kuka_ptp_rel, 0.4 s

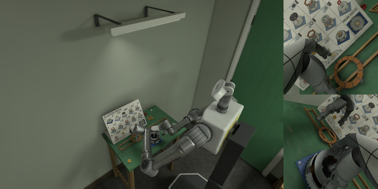R joints 35 11 -73 99 2 -79 64, 510 115 71, 1 0 -100, 93 38 1, 98, tips 9 -6 134, 24 107 136, 6 108 135, -11 106 131. L joints 25 41 -43 101 23 -58 34, 649 237 82, 5 4 -100, -95 31 -3, 104, tips 9 10 133, 25 -111 135, 7 -113 136, -11 -43 71. Torso joints 903. Camera -149 935 1377, 56 -56 -61, -71 -70 -1

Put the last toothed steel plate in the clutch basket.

R: GRIP(102.6)
R: SET_thumb({thumb_x -0.2, thumb_y -4.5, thumb_z -0.2})
R: SET_index({index_x 0.2, index_y 4.9, index_z -0.2})
R: SET_middle({middle_x 0.0, middle_y 4.8, middle_z 0.0})
R: SET_ring({ring_x -0.4, ring_y 6.1, ring_z -0.2})
L: GRIP(103.6)
